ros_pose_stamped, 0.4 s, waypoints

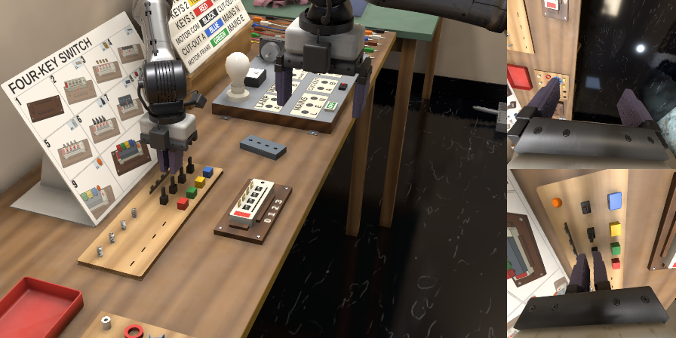R 307 -371 870, 0 0 -100, 0 100 0, 10. L 477 -39 1141, 0 0 -100, 0 100 0, 94. Base. Camera 1263 150 1528, -80 -29 -53, -35 94 0
right_pose: {position: {x: 0.3074, y: -0.3708, z: 0.8703}, orientation: {x: 0.001, y: -1.000, z: -0.001, w: 0.002}}
right_gripper: {position: 0.0103}
left_pose: {position: {x: 0.4767, y: -0.0393, z: 1.1412}, orientation: {x: 0.000, y: -1.000, z: 0.000, w: 0.000}}
left_gripper: {position: 0.0940}
base: {forward: 0.0000, left: 0.0000, turn_left: 0.000}

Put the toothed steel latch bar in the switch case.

right_pose: {position: {x: 0.2968, y: -0.4046, z: 0.8584}, orientation: {x: 0.001, y: -1.000, z: 0.001, w: 0.003}}
left_pose: {position: {x: 0.4768, y: -0.0392, z: 1.1412}, orientation: {x: 0.000, y: -1.000, z: 0.000, w: 0.000}}
base: {forward: -0.0001, left: 0.0000, turn_left: 0.000}
